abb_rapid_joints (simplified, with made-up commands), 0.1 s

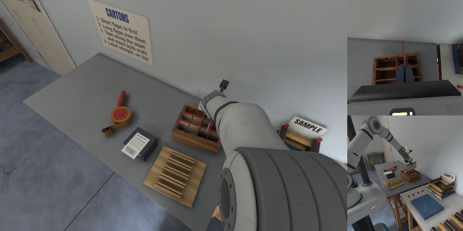R joints -106 41 90 143 -18 51, -102 703 213, 2 59 -81, 100 -4 0, 2. Torso joints 544. Base. Head 111 53. Camera -103 219 786, -21 56 -80, 93 36 0
MoveAbsJ [-106.3,41.3,89.8,142.5,-17.9,51.1], v10, fine, tool0;
g_MoveTo 1.9;
Set_torso [543.8];
Set_base [0.0,0.0,0.0];
Set_head [111.0,53.5];

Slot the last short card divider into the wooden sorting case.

MoveAbsJ [-106.1,44.5,82.7,147.9,-25.1,49.8], v300, fine, tool0;
g_MoveTo 0.0;
Set_base [0.2,0.0,0.0];
